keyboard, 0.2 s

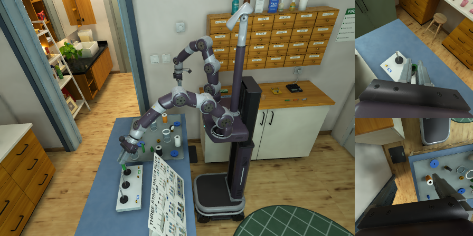R -31 810 1554, 0 100 0, 2 0 -100, 94. L -369 865 804, -54 70 -47, -66 0 75, 16. Base. Camera 1111, -4 59 81, 100 6 0

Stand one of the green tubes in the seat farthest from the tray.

L> a4 r4 s47 q4 x6
